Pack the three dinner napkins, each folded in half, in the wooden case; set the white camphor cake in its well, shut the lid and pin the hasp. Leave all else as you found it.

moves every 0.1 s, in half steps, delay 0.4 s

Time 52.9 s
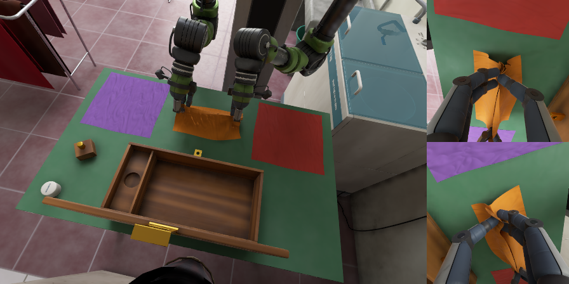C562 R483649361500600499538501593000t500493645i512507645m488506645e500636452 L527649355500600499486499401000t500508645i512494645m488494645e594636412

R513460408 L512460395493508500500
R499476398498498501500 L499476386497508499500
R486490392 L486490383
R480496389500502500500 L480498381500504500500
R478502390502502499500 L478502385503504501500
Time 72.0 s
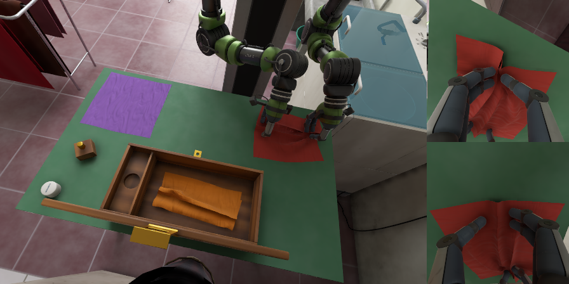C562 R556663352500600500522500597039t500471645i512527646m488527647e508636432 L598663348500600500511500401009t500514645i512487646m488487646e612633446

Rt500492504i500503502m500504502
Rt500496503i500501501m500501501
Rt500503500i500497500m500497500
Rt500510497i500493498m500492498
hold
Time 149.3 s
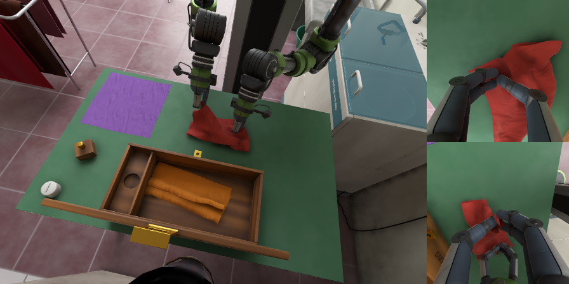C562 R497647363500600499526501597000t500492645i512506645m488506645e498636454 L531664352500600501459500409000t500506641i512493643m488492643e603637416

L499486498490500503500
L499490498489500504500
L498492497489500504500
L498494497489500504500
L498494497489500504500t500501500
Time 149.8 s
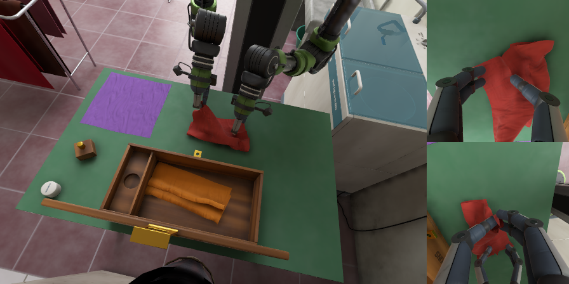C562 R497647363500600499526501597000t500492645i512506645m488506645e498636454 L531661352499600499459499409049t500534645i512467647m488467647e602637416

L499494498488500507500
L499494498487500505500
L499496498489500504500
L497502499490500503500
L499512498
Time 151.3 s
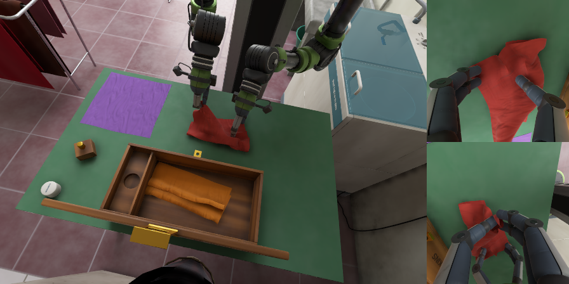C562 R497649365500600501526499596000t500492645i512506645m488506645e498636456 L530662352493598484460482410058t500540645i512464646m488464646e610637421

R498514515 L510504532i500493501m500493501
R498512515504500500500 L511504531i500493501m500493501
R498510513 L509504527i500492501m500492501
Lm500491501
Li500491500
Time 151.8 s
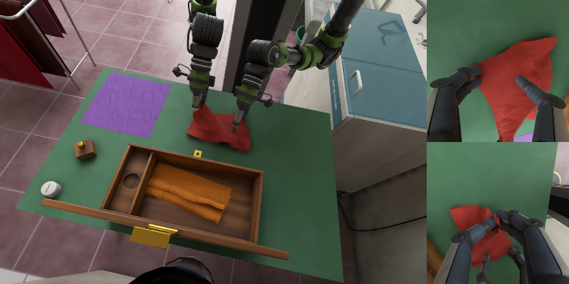C562 R496652368501600503526497596000t500492645i512506645m488506645e498635460 L532662358493598484460482410059t500540645i512464646m488464646e614637423

hold
Li500491500m500491500
Lm500490500
hold
L502506503504500500500
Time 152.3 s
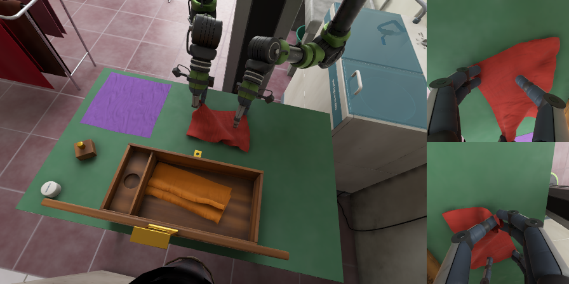C562 R496653369501600505526495596000t500492645i512506645m488506645e498635461 L533662361493598484460482410060t500540645i512461646m488463647e616636424

L501506502508500498500
L500508500513500495500i500494501
L499508498515500493500
L501508497516500492500
L501508497516500492500i500495501m500495501
L499508498515500493500i500496501
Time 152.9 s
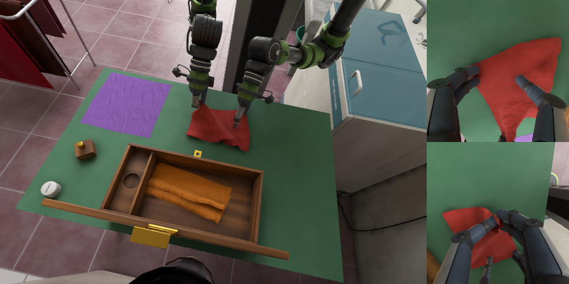C562 R496653369501600505526495596000t500492645i512506645m488506645e498635461 L533662361494599487460485410063t500540645i512460646m488460646e615636424

L499508498513500495500m500498500
Li500497500m500499500
Li500498500m500501500
Lm500502500
Lt500495500i500502500m500502500
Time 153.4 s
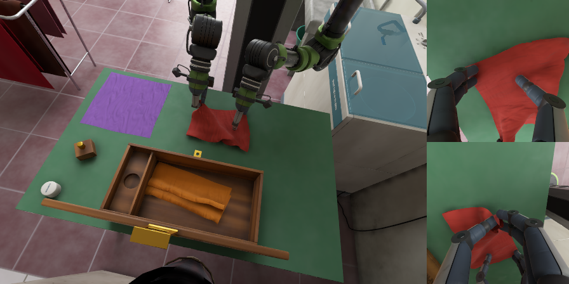C562 R496653369501600505526495596000t500492645i512506645m488506645e498635461 L532663360499600499459499409065t500540645i512459647m488456647e608637420

Lt500489498i500508499m500508499
Lt500483497i500513499m500513499
Lt500484497i500514499m500514499
Lt500487497i500515498m500513498
R500500500 Lt500490498i500515498m500512498
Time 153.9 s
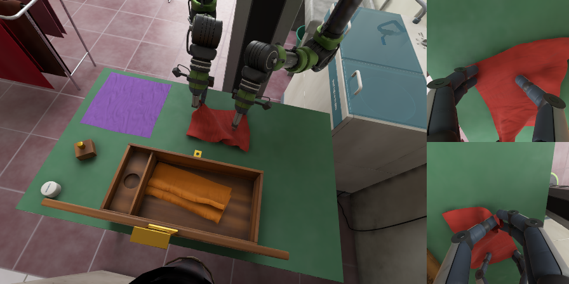C562 R496653369501600505526495596000t500492645i512506645m488506645e498635461 L532663360500600501460501409061t500537645i512459647m488457647e607637419

Lt500491499i500513498m500510499
Lt500493499i500510499m500508499
Lt500493499i500508499m500507499
L501500502t500494499i500507499m500507499
Lt500494499i500506499m500506499
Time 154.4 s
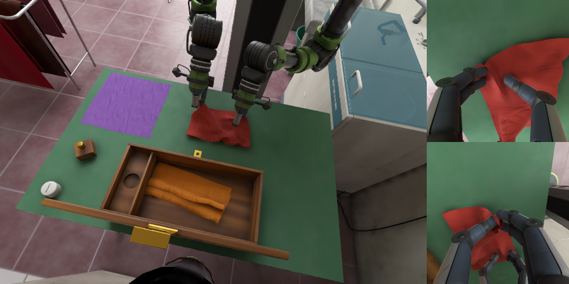C562 R496653369501600505526495596000t500492645i512506645m488506645e498635461 L532664360500600501460501409025t500517641i512476645m488474645e607637420

Lt500495500i500505500m500506500
Lt500496500i500505500m500505500
L501500502t500496500i500505500m500505500
Lt500498500i500503500m500503500
Lt500501502i500500501m500500501
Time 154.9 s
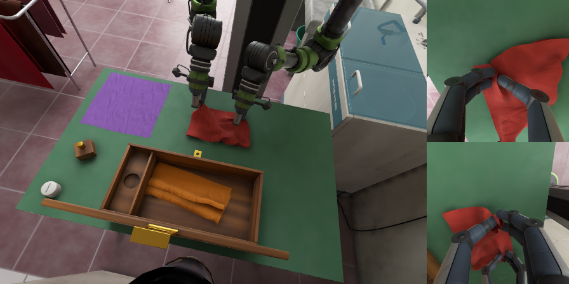C562 R496653369501600505526495596000t500492645i512506645m488506645e498635461 L532664360500600501460501409005t500508640i512487643m488484643e608637420

L501500502t500503502i500499501m500498501
L501502502t500504503i500498502m500497502
hold
Lt500503502i500497502m500497502
L501504502
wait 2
Lt500503502
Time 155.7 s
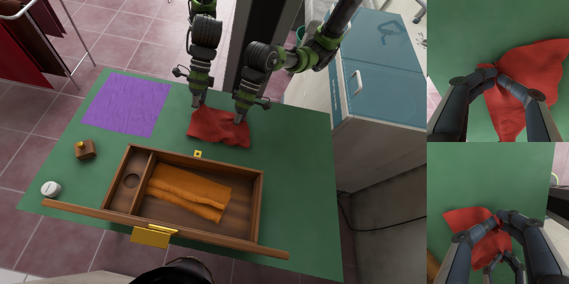C562 R496653369501600505526495596000t500492645i512506645m488506645e498635461 L532664360500600500460500409001t500507644i512491645m488488645e608637420

Lm500496502
hold
Lm500497501
hold
hold
Lt500499500i500505499m500506499
hold
hold
Lm500505499
Lm500503500
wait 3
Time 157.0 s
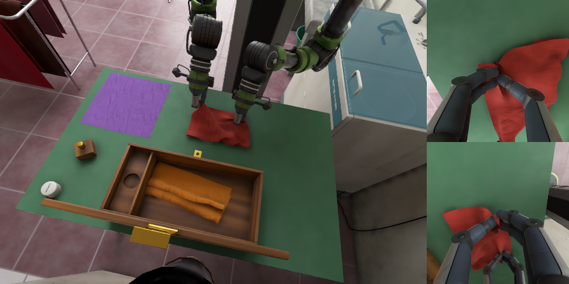C562 R496653369501600505526495596000t500492645i512506645m488506645e498635461 L532664360500600500460500409000t500507644i512493645m488494645e608637420

hold
L502500503
L502496503
R500496500 L501488502
R500494500 L502480499500498500500
R500486496 L501468495500492500500
R499480494498500501500 L501462490500488500500
R499472491 L502456487500486500500
R498470489497500499500 L502454487500484500500
R498470489 L502454487497486499500
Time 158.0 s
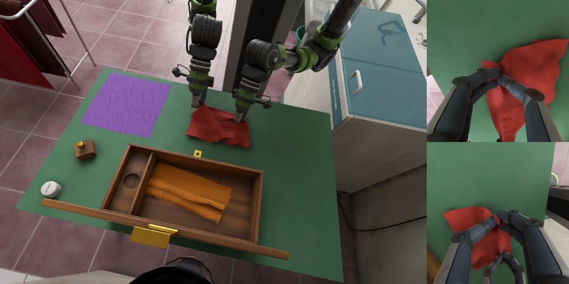C562 R496653369501600505526495596000t500492645i512506645m488506645e498635460 L532661359500600500461500408000t500507644i512494645m488494645e607637419

R499474491 L503462489499486498500
R500482496498500501500 L502474492
hold
hold
hold
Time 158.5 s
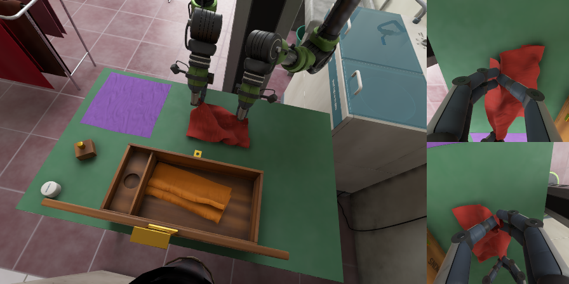C562 R495647367501600503526496596000t500492645i512506645m488506645e499636455 L533652357500600500471500404000t500507644i512494645m488494645e601637416

hold
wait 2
R499488491 L500488493498498501500
R497476479498502501500 L500476484
R494462466498504501500 L500462472498496501500
R492454460498506501500 L500456465500496500500
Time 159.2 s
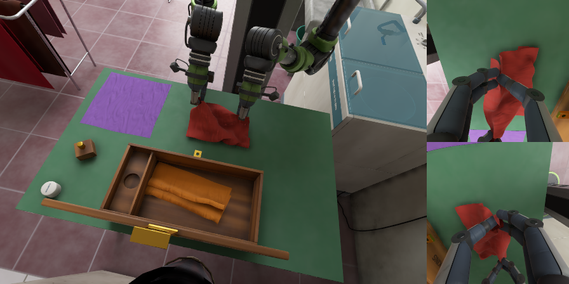C562 R495646366501600503526497596000t500492645i512506645m488506645e499636454 L533650356500600500473500404000t500507644i512494645m488494645e600637415

R492450456497506499500 L500452461500494500500
R491448454497506499500 L499450459500494500500
R491448454496508500500 L500450458500494500500
R491446454497508502500 L499448459500494500500
R491446454497508502500 L499448459
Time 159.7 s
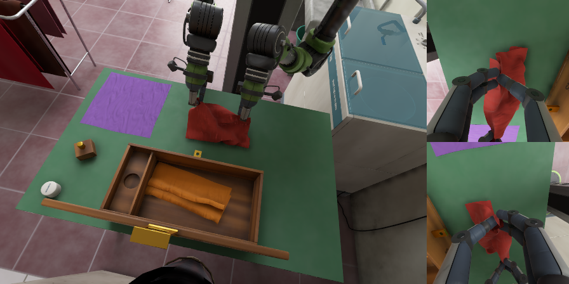C562 R494639360500600502529498596000t500492645i512506645m488506645e499637443 L532644350500600500475500403000t500507644i512494645m488494645e594636410

R491446454497506502500 L496448458497496499500
R491446454495506503500 L495446456496498500500
R492444456494506501500 L493446457494498501500
R492444456494508501500 L493444457494500501500
R493444457494508501500 L493444457494500501500
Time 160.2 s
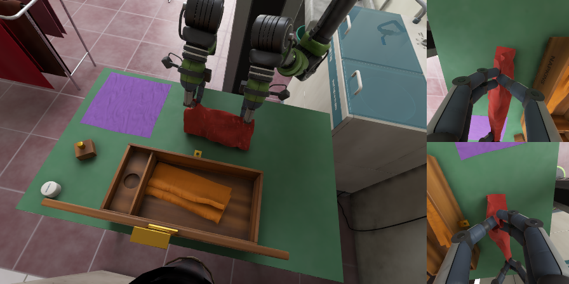C562 R492628349500600500534500594000t500492645i512506645m488506645e499635425 L532633341500600500479500402000t500507644i512494645m488494645e586633401

R491444459495508503500 L493444457494500501500
R491446459493506504500 L493446457494500501500
R493446462493506504500 L493448462492500502500
R496450465492506502500 L494448466492500502500
R495454473492506502500 L495454473492500502500
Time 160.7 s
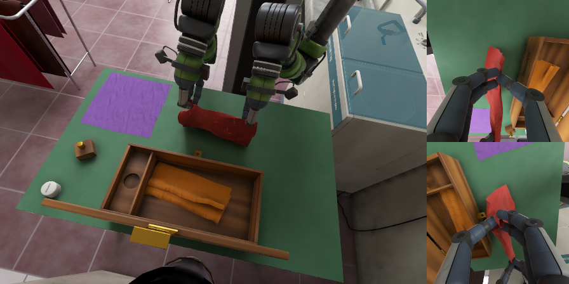C562 R490617340499600496539505592000t500492645i512506645m488506645e498631410 L530622331499600496479496402000t500507644i512494645m488494645e578628392

R497462479 L497462479494500501500
R498474489 L498476489496500500500
R500488496498502501500 L500488496
hold
hold
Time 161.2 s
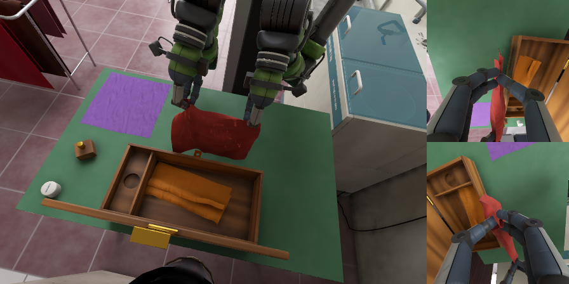C562 R488607332496600491542510590000t500492645i512506645m488506645e498626399 L529612324498600491479491403000t500507644i512494645m488494645e573624386

hold
hold
hold
hold
hold
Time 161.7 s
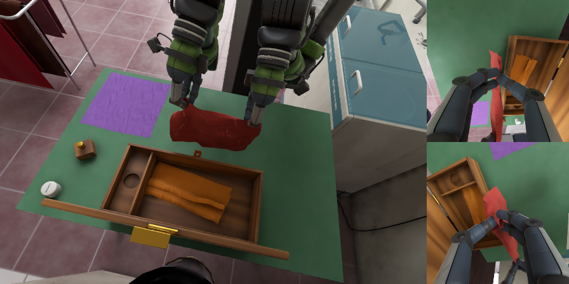C562 R488605331496599490543511590000t500492645i512506645m488506645e498625398 L528610323498599490479490403000t500507644i512494645m488494645e572623385

hold
hold
hold
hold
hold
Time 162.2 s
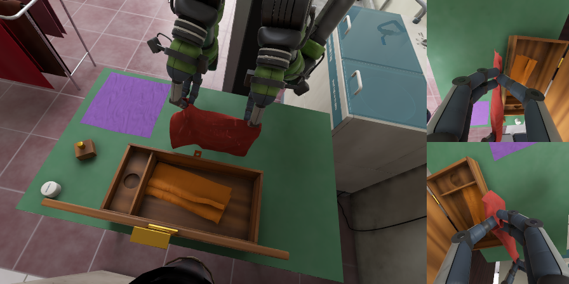C562 R488605331496599490543511590000t500492645i512506645m488506645e498625398 L528611323498599490479490403000t500507644i512494645m488494645e572623385

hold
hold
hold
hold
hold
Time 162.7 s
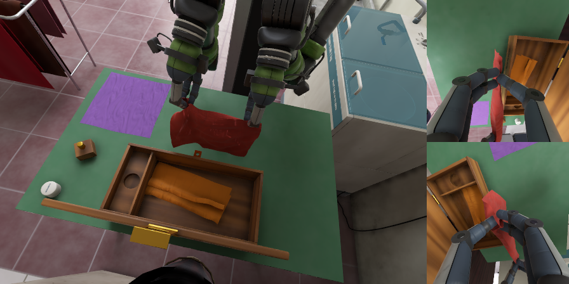C562 R488605331496599490543511590000t500492645i512506645m488506645e498625398 L528611323498599490479490403000t500507644i512494645m488494645e572623385

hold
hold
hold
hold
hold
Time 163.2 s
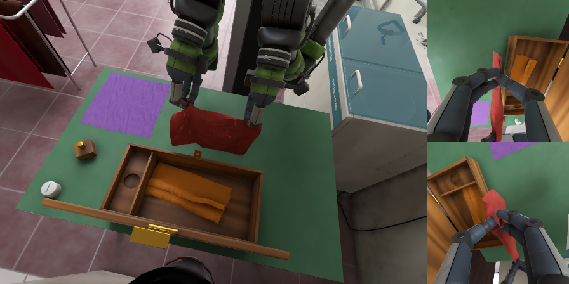C562 R488605331496599490543511590000t500492645i512506645m488506645e498625398 L528611323498599490479490403000t500507644i512494645m488494645e572623385

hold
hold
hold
R503514505500498500500 L502504503
R504530507502496499500 L501512506502500499500
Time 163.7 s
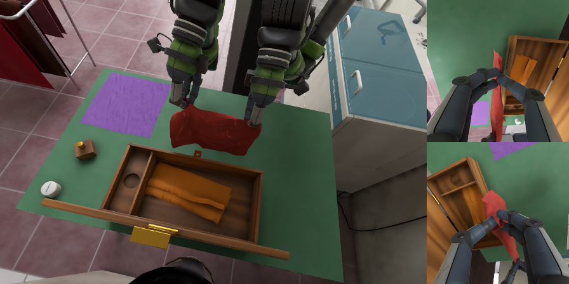C562 R488605331496599490543511590000t500492645i512506645m488506645e498625398 L528611323498599490479490403000t500507644i512494645m488494645e572623385

R504548511503492498500 L503522510504500500500
R504556514505492497500 L504528514506500499500
R504562523506492499500 L507536524506500499500
R507562531508492498500 L508542533506500499500
R510560543508492498500 L510548543509500499500
